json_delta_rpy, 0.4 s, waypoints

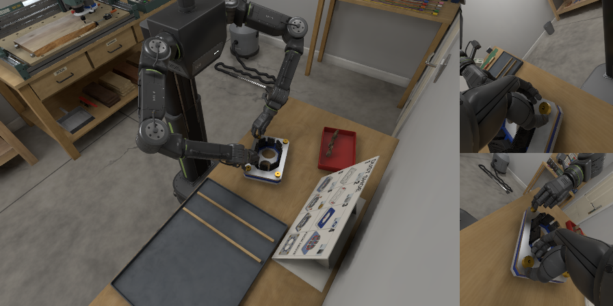R 437 -169 922, 0 -2 -100, 4 100 -2, 29, tips 13 19 104, 20 60 105, 5 60 106, -8 34 54, -18 33 49. L 375 18 920, 1 3 -100, 25 97 3, 29, tips 13 -19 105, 20 -60 105, 5 -60 105, -8 -34 54, -18 -33 48. Base. Camera 831 -752 1873, -40 48 -78, 80 59 -5

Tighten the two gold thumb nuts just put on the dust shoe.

{"right": {"position": {"x": -0.2, "y": 2.6, "z": -9.1}, "rotation": {"roll": 1.4, "pitch": 0.1, "yaw": 37.1}, "grip": 0.36, "thumb": {"thumb_x": 0.1, "thumb_y": 0.4, "thumb_z": 0.0}, "index": {"index_x": 0.0, "index_y": 0.1, "index_z": 0.0}, "middle": {"middle_x": 0.0, "middle_y": 0.1, "middle_z": 0.0}, "ring": {"ring_x": 0.0, "ring_y": -0.3, "ring_z": 1.3}, "little": {"little_x": 0.0, "little_y": 0.0, "little_z": 1.0}}, "left": {"position": {"x": -1.7, "y": -1.8, "z": -9.1}, "rotation": {"roll": -1.7, "pitch": 0.4, "yaw": 37.5}, "thumb": {"thumb_x": 0.1, "thumb_y": 0.9, "thumb_z": 0.1}, "index": {"index_x": -0.1, "index_y": 0.2, "index_z": 0.0}, "middle": {"middle_x": 0.0, "middle_y": -0.1, "middle_z": 0.0}, "ring": {"ring_x": 0.0, "ring_y": -0.2, "ring_z": 0.6}, "little": {"little_x": 0.9, "little_y": 1.1, "little_z": 1.6}}, "base": {"forward": -0.1, "left": 0.0, "turn_left": 0.0}}
